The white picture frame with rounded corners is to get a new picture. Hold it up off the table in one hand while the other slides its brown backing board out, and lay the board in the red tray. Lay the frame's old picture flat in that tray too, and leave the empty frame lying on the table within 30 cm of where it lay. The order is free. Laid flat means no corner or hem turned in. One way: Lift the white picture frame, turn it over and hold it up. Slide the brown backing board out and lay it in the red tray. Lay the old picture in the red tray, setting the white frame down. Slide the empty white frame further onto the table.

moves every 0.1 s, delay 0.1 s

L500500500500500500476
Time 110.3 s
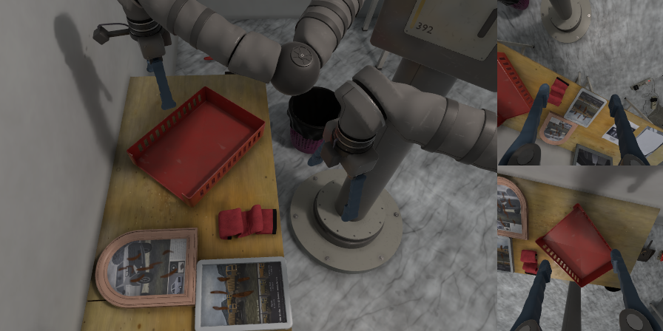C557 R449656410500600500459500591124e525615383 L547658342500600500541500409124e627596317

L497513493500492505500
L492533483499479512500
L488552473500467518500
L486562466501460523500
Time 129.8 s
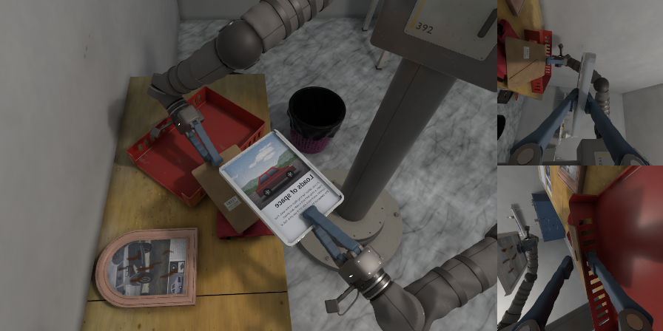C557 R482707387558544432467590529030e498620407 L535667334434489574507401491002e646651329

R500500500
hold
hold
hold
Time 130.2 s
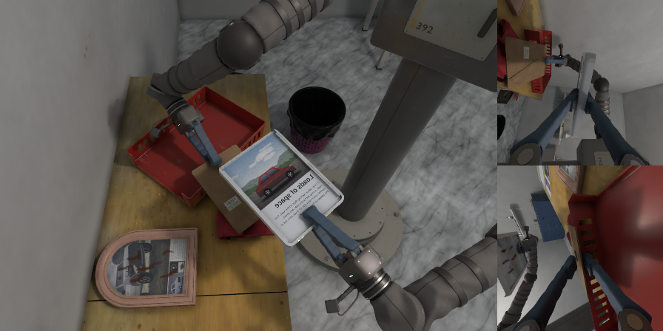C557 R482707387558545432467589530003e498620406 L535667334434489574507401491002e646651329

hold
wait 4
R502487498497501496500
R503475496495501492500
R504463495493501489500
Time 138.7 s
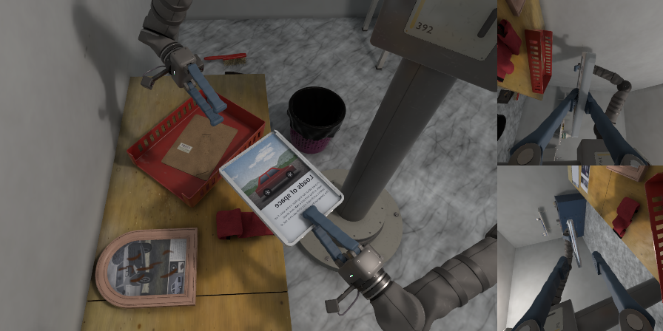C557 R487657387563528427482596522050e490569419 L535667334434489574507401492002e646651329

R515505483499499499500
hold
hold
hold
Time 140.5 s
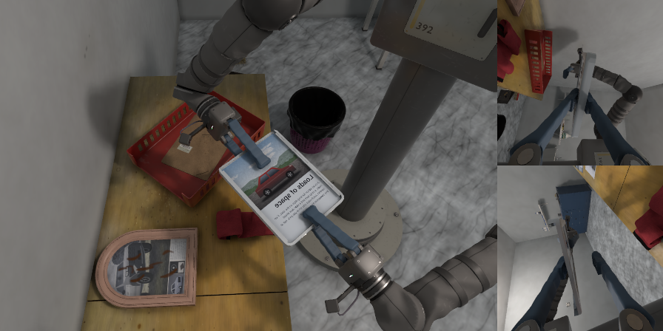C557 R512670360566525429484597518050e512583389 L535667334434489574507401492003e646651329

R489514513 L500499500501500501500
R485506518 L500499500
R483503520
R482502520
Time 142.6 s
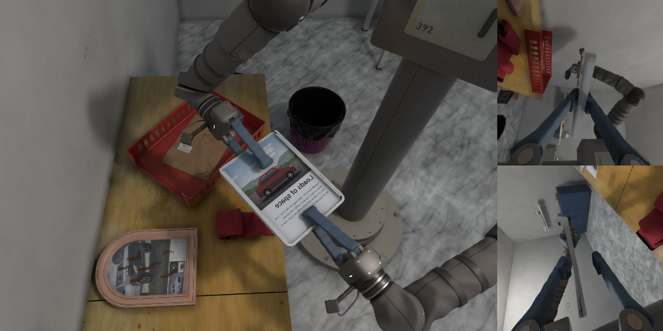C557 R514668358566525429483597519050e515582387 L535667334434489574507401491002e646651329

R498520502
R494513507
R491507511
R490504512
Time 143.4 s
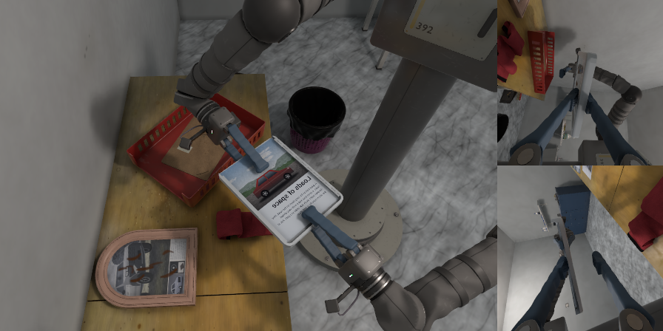C557 R511674360566525429483597518051e512589388 L535668334434491574506400493004e646651328

R499501502
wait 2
R498505503
R496508505
R493508509
R490506512
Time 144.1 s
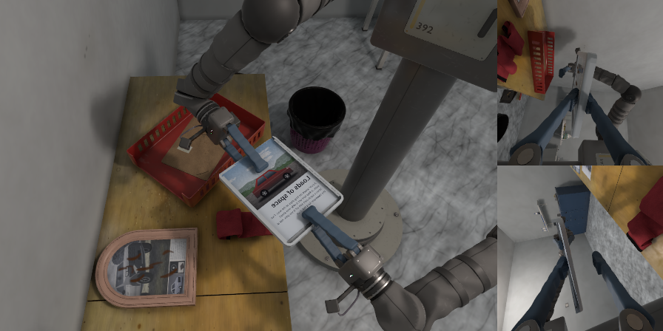C557 R511675361566525429483597518051e512590389 L535668334434491574506400493004e646651328

R488503515
R487502515
R487502516
R487502515
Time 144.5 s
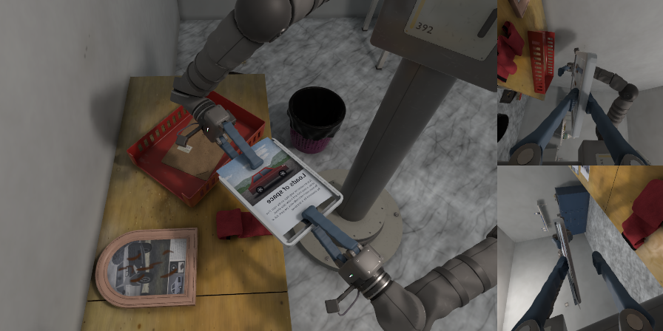C557 R507676365565525429483597518051e507591392 L535668334434491574506400493005e646651328

R490502512
L501497500
hold
hold
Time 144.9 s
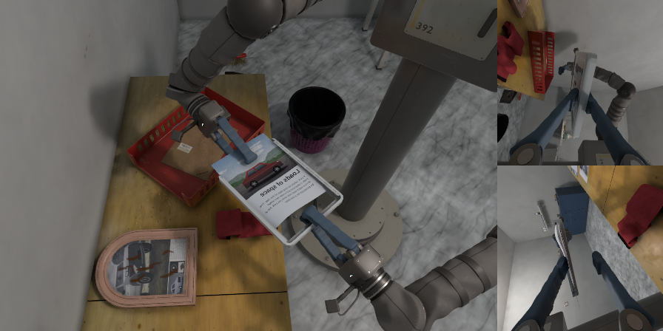C557 R505676368565525429483597518051e505592394 L535668334434491574506400493005e646651328

hold
hold
R500488502
R500476502501500501484
R499466502
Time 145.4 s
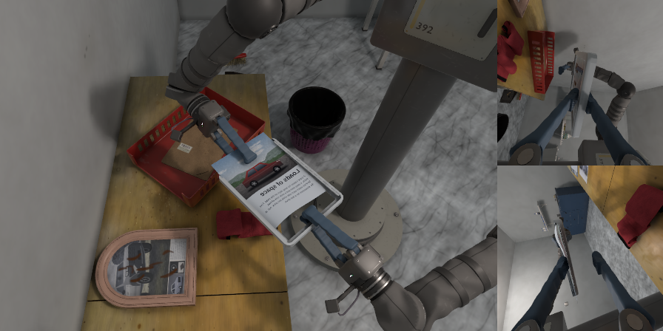C557 R505675368565525429483597518051e505589394 L535667334434491574506400493005e646651328

R498463503502500501500
R495465507
R492470510
R492479509
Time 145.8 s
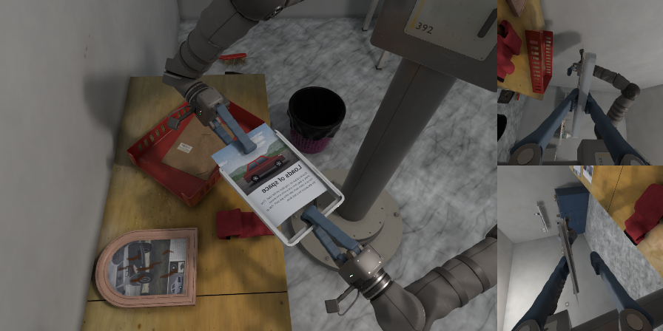C557 R504665368565527429482596520036e507581394 L535667334434489574507401492001e646651329

hold
hold
hold
hold
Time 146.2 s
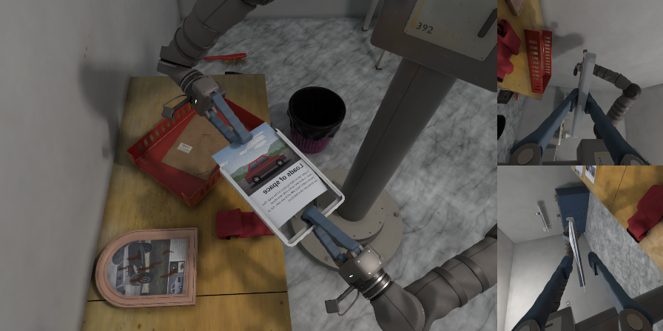C557 R502660371565527429482596520035e506576396 L535667334434489574507401491001e646651329

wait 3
R501500499500500500485
R502500498500500500465
hold
hold
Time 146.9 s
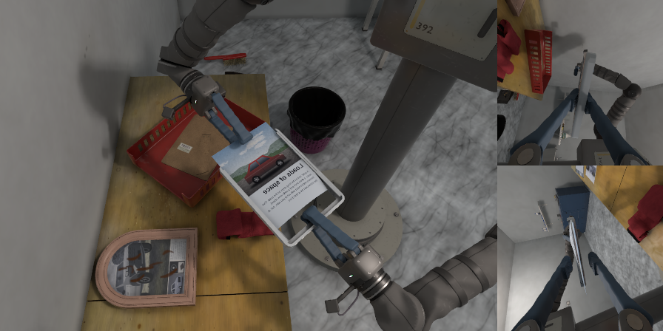C557 R502660370565527429482596520030e506576396 L535667334434489574507401491001e646651329

hold
hold
hold
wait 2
R493496508
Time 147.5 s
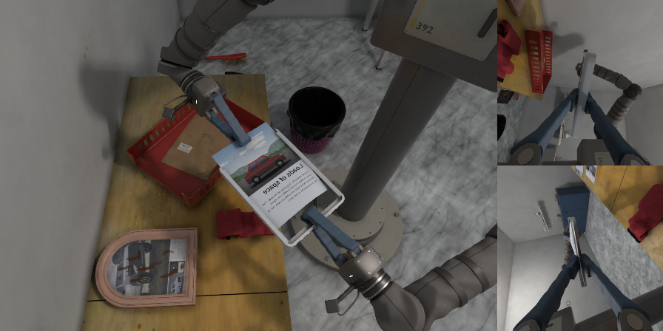C557 R503660370565527429482596520001e506576396 L535667334434489574507401492001e646651329

R486490517
R476483527e477484530
R469477535e473480538
R465474539
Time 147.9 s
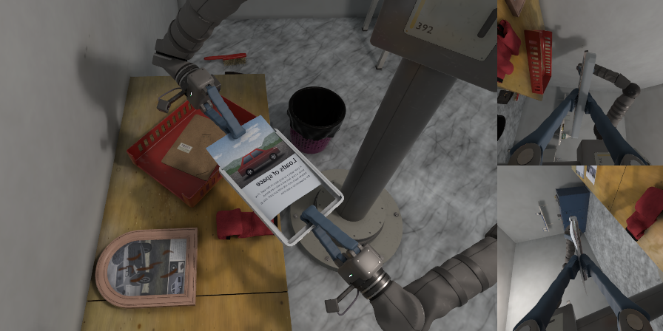C557 R498657375565527429482596520001e503574400 L535667334434489574507401491001e646651329

R463472541
R463472542
R462471542
R462471542
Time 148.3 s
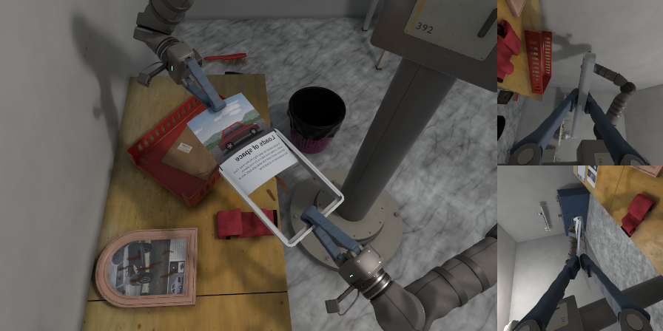C557 R485647389565527429482596520001e493566416 L535667334434489574507401491001e646652329

R462471542
R463472542
R465473540
R474480530
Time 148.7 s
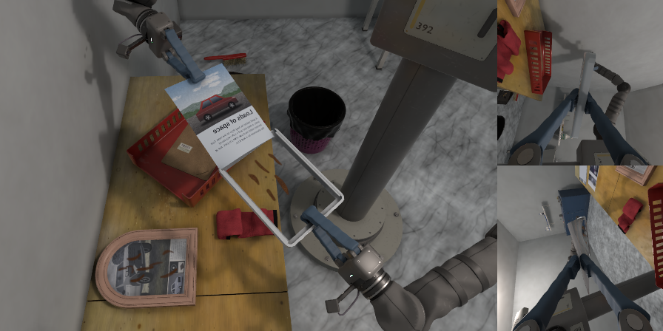C557 R474639400565527429482596520001e489562428 L535667334433488574507401491001e646652329

hold
hold
hold
hold
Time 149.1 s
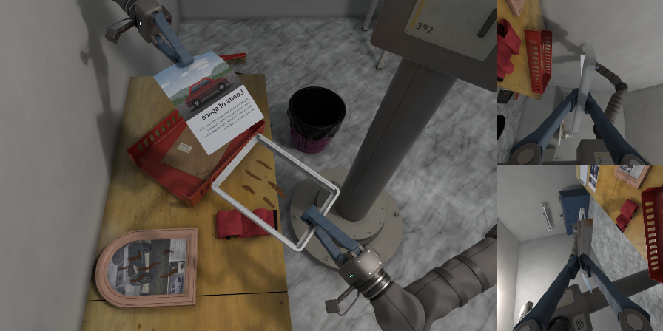C557 R469635406565527429482596520001e486561437 L535667334434489574507401491001e646651329

hold
hold
hold
hold
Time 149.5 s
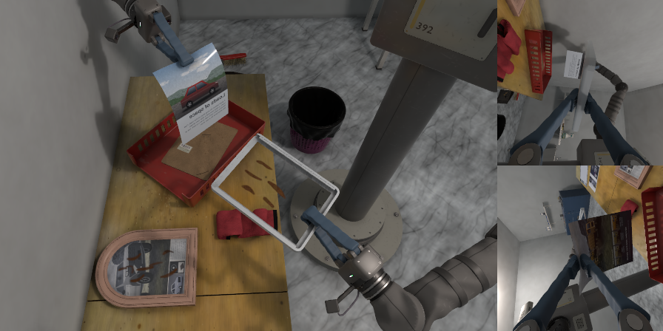C557 R469635406565527429482596520001e486561437 L535667334434489574507401491001e646651329

hold
hold
hold
hold
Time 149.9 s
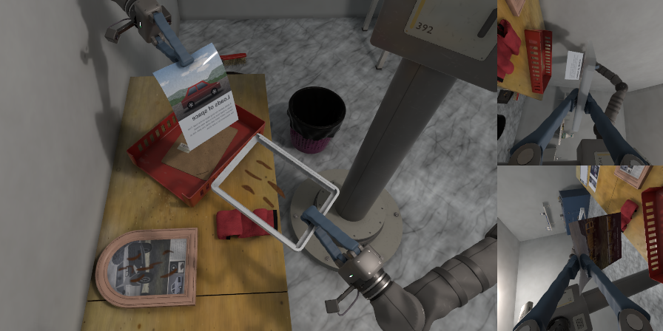C557 R469635406565527429482596520001e486561437 L535667334434489574507401491001e646651329

hold
hold
hold
hold
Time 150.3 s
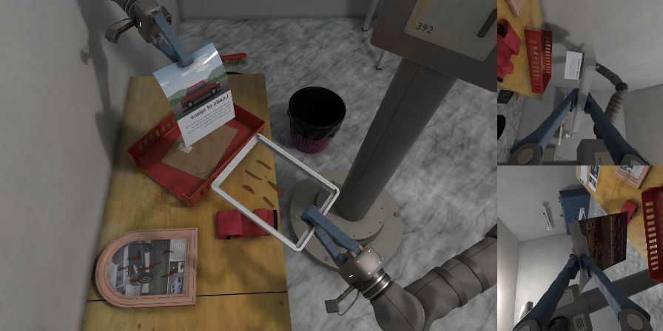C557 R469635406565527429482596520001e486561437 L535667334434489574507401491001e646651329

hold
hold
hold
hold
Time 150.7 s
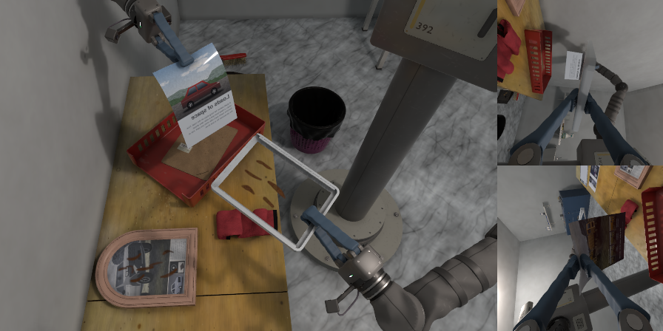C557 R469635406565527429482596520001e486561437 L535667334434489574507401491001e646651329

hold
hold
hold
hold
hold
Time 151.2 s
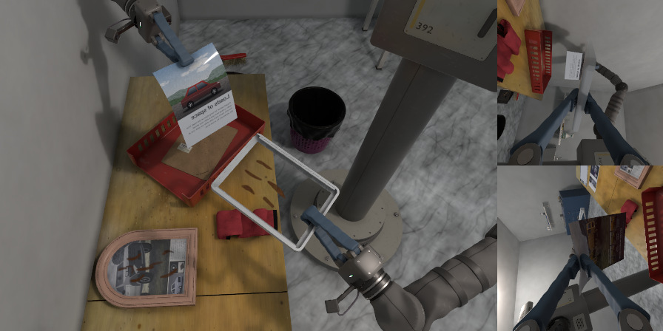C557 R469635406565527429482596520001e486561437 L535667334434489574507401491001e646651329

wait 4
R498506498501509500500 L500517492499492499500
R495513497503518501500 L499536484498484497500
R493518496505526502500 L499552476497477495500
R491520495506529503500 L499557473497474495500
R490521496506530503500 L499559472497473495500
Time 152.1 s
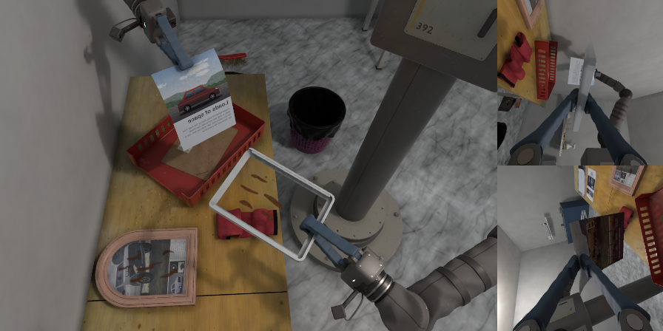C557 R468639405551530419486595526001e489562429 L535678329423493563505400495001e653658332

R491521496505530503500e513511462 L500559472497473495500
R491521497505530502500e512510468 L500560472497473494500
R491521497505530502500e513511468 L500560472496474494500
R490521497504530501500 L500558474496475494500
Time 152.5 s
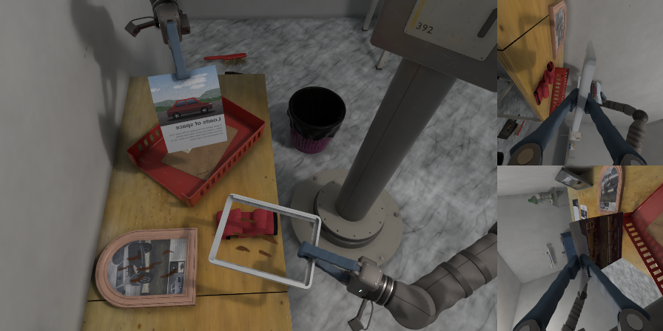C557 R465645404525535410492594534001e492564420 L535694321409499542501400498001e658665338

R490521497504530501500 L500556477497479495500
R490521498503530500500e519522462 L501553484498484497500
R491521498503530500500e522524461 L500548491
R492521499503528500500e524528461 L500540496499495499500
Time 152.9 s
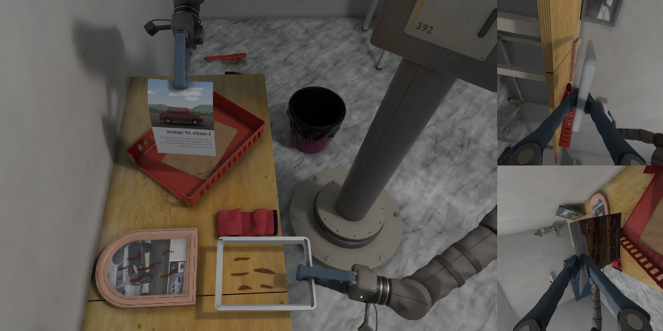C557 R462651403495539408503592539001e497570409 L535711314402505519495400501001e659671346

R493522499503525500500 L500529499499498499534
R494528500502521500500 L500517499
R496536501502517500500
R498544502502511500500 L500503500500500500500
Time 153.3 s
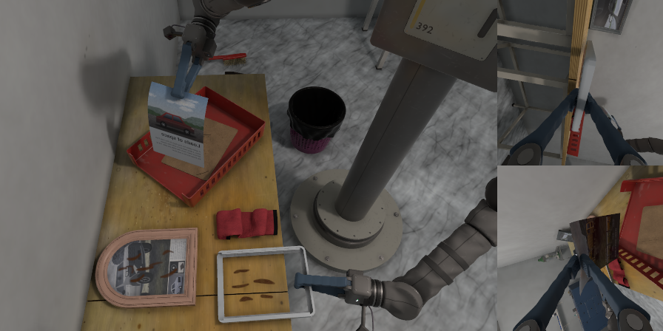C557 R460658402470542414514591540001e505580397 L535722313401506515494400502009e651671349

R500547503502506499500
R504545509502503499500
R508541517503501498500
R514535528505501498500
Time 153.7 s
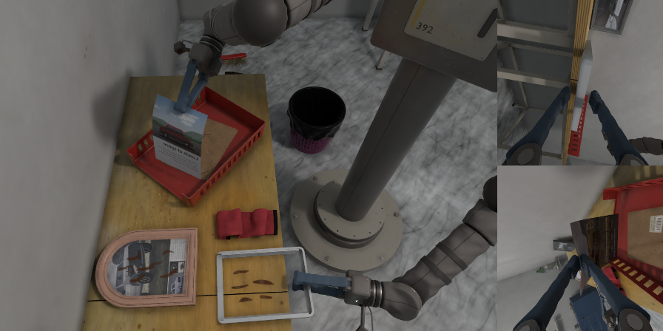C557 R460672403462544418518590540001e507595392 L535723313401506515494400502040e650671349

R517531535507500497500
R519530539508500496500
R520531540509500496500
R519534538509500495500
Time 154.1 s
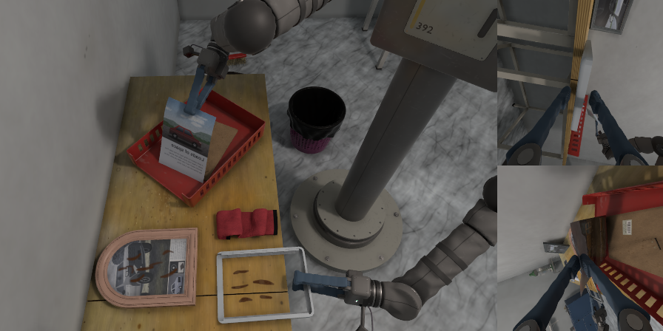C557 R464683413463549421521587545001e502603397 L535723313401506515494400502040e650671349

R518537536509500495500
R516540531509500495500
R514541527510500495500
R512543523510500495500
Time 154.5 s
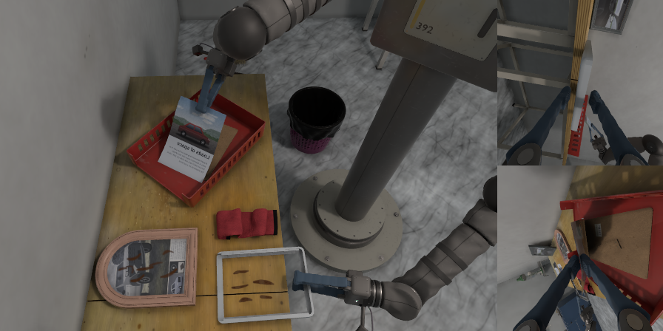C557 R470696425466559427525580554001e500614402 L535723313401506515494400502040e650671349

R510544520511500495500
R509545519511500495500
R508543517511500495500
R506531513
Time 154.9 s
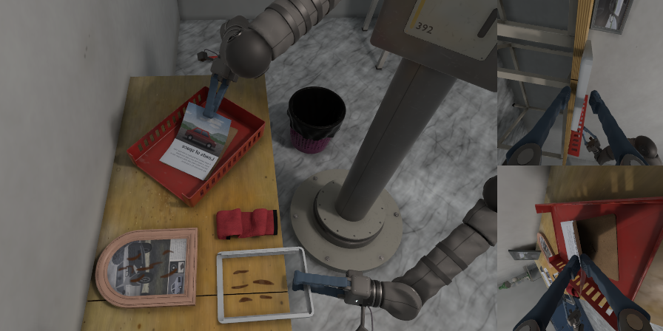C557 R473708431469568433529574561001e504624402 L535723313401506515494400502040e650671349

R504518508505501498500
hold
hold
hold
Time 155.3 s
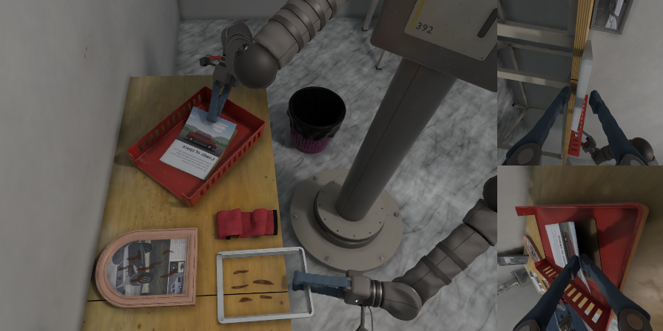C557 R474716434471573438531569566001e507630402 L535723313401506515494400502040e650671349

hold
R500499500500500500529 L515500501
R500499500501500499540 L528500501500499500500
R503495504507500496540 L536497501500496498500
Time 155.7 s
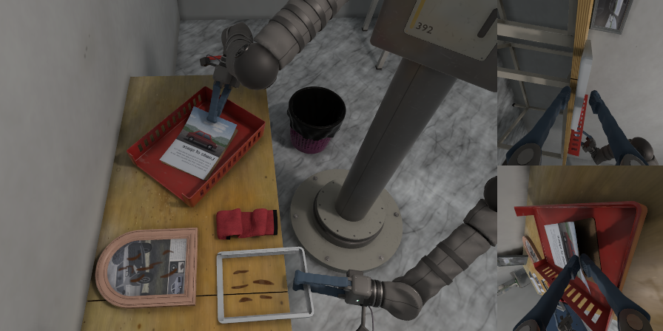C557 R474716434471573438531568566001e507630401 L536723313401506515494400502040e651671349

R505490509513500494540 L532491502500492496500
R506480513513500494540 L520484502500487492500
R507471515508500496540 L508479502500483490500
R506459514504500498540 L494480501500484492500
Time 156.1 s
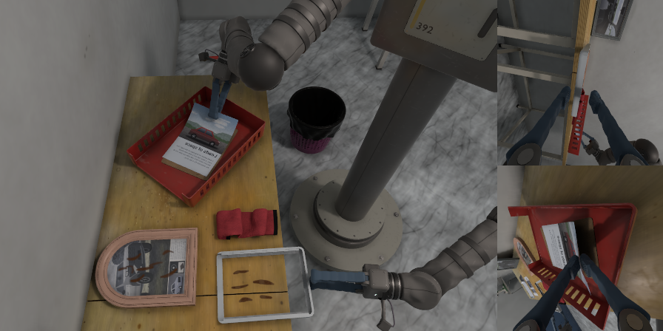C557 R476711437475581447535558574007e509625397 L546720314401514503486401501040e674676353

R505450511501500499540 L483485500
R503440507500500500540 L476492499501494498500
R502435504500500500540 L472496498
R502432503499500500540 L470498499500499500500
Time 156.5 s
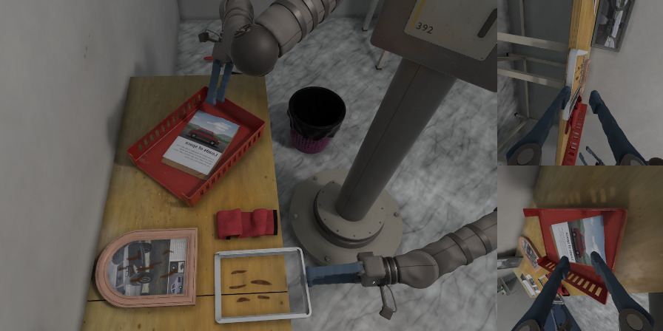C557 R477694441475582449535557574067e505611396 L540716313402518494482402498040e674676353

R502434502499499499532 L473498499500500500540
R501451502 L490490499
R501472501 L511481501
L529473501
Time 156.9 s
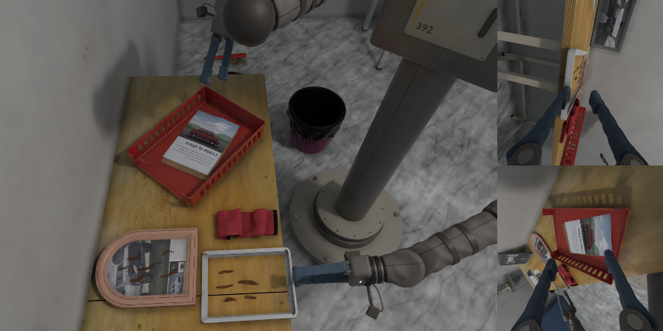C557 R478677441475582448535557574099e503597396 L534714313402518494482402498040e669675352

R500497500500500500500 L538470502
L540469503
L538470503
L527478503
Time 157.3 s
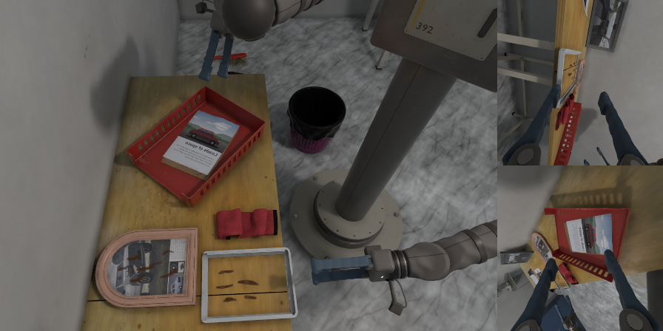C557 R478676441476582448535557574099e502594397 L547704314402518493482402498080e687669345

L515486501
hold
hold
hold
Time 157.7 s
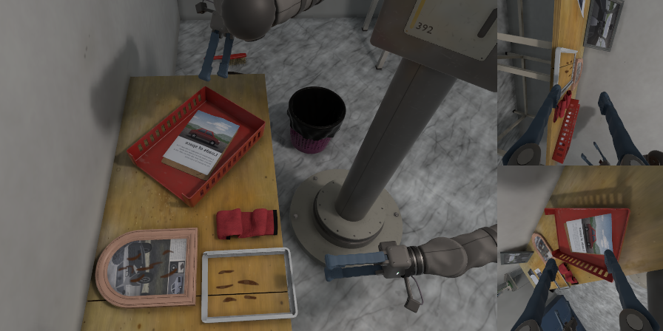C557 R478676441476582448535557574099e502594397 L551701314402518494482402498080e691667344

hold
hold
hold
L500501500
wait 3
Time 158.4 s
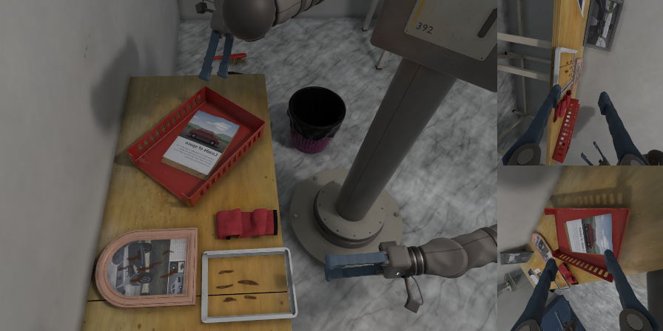C557 R478676441476582448535557574099e502594397 L551701314402518494482402498080e691667344

hold
hold
hold
hold
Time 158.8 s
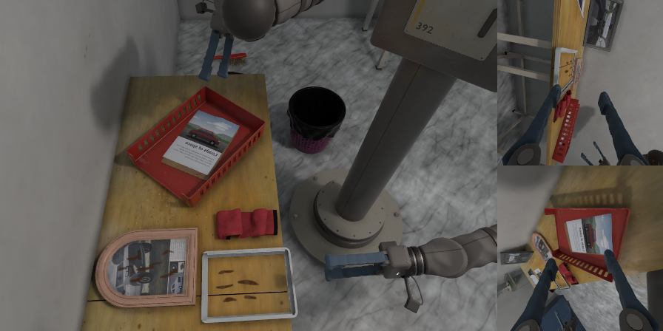C557 R478676441476582448535557574099e502594397 L551701314402518494482402498080e691667344

hold
hold
hold
hold
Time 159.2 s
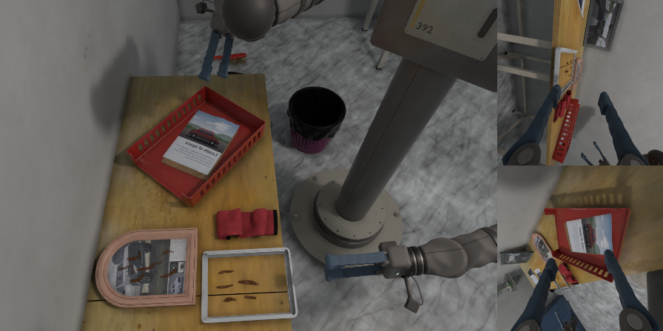C557 R478676441476582448535557574099e502594397 L551701314402518494482402498080e691667344

done
